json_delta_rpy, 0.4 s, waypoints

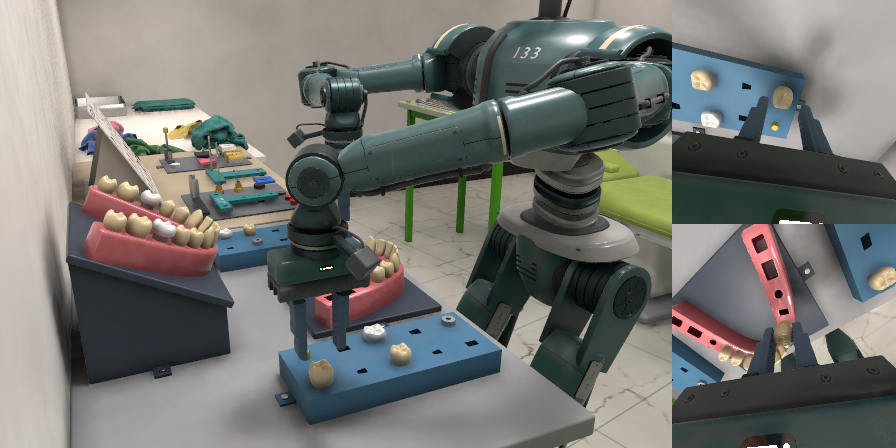R 398 -67 132, 0 0 -100, -37 -93 0, 22. L 580 286 95, 1 0 -100, 100 1 1, 39. Base. Camera 799 886 469, -35 -88 -33, -92 38 -2

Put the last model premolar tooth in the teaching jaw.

{"right": {"position": {"x": 0.2, "y": 0.0, "z": -11.1}, "rotation": {"roll": 0.1, "pitch": 0.0, "yaw": -0.2}, "grip": 0.15}, "left": {"position": {"x": -1.0, "y": -2.3, "z": -6.9}, "rotation": {"roll": 0.1, "pitch": -0.1, "yaw": -0.3}}, "base": {"forward": 0.4, "left": 0.1, "turn_left": 0.0}}
